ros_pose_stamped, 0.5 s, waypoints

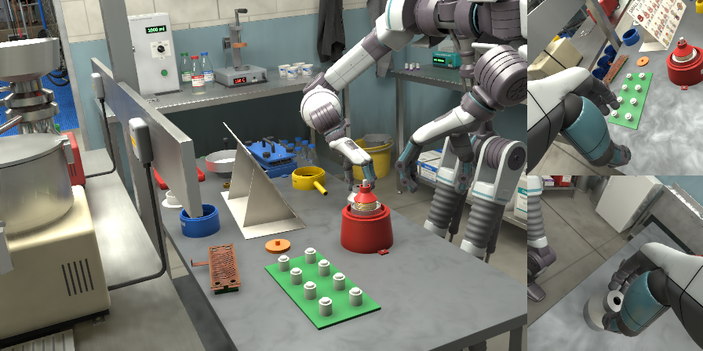R 385 -42 67, 0 0 -100, -26 97 0, 39, tips 22 27 153, 34 88 155, 9 86 155. L 568 540 304, 1 0 -100, -65 76 -1, 69, tips 21 -13 153, 34 -102 155, 9 -103 155. Base. Camera 1266 1349 716, -35 -88 -34, -91 40 -9
right_pose: {position: {x: 0.3855, y: -0.0418, z: 0.0674}, orientation: {x: -0.129, y: 0.992, z: 0.002, w: 0.002}}
right_gripper: {position: 0.0394}
right_thumb: {thumb_x: 0.0217, thumb_y: 0.0272, thumb_z: 0.1533}
right_index: {index_x: 0.0336, index_y: 0.0880, index_z: 0.1548}
right_middle: {middle_x: 0.0091, middle_y: 0.0860, middle_z: 0.1546}
left_pose: {position: {x: 0.5684, y: 0.5395, z: 0.3044}, orientation: {x: -0.343, y: 0.939, z: -0.002, w: 0.003}}
left_gripper: {position: 0.0691}
left_thumb: {thumb_x: 0.0211, thumb_y: -0.0129, thumb_z: 0.1530}
left_index: {index_x: 0.0336, index_y: -0.1023, index_z: 0.1548}
left_middle: {middle_x: 0.0086, middle_y: -0.1025, middle_z: 0.1548}
base: {forward: 0.0000, left: 0.0000, turn_left: 0.000}

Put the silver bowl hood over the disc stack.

right_pose: {position: {x: 0.3857, y: -0.0418, z: 0.0682}, orientation: {x: -0.133, y: 0.991, z: -0.002, w: 0.003}}
right_gripper: {position: 0.0169}
right_thumb: {thumb_x: 0.0213, thumb_y: 0.0305, thumb_z: 0.1530}
right_index: {index_x: 0.0335, index_y: 0.0790, index_z: 0.1549}
right_middle: {middle_x: 0.0092, middle_y: 0.0810, middle_z: 0.1545}
left_pose: {position: {x: 0.5684, y: 0.5398, z: 0.3045}, orientation: {x: -0.342, y: 0.940, z: -0.004, w: 0.001}}
left_gripper: {position: 0.0697}
left_thumb: {thumb_x: 0.0212, thumb_y: -0.0131, thumb_z: 0.1539}
left_index: {index_x: 0.0336, index_y: -0.1025, index_z: 0.1548}
left_middle: {middle_x: 0.0085, middle_y: -0.1028, middle_z: 0.1548}
base: {forward: 0.0005, left: 0.0002, turn_left: 0.000}
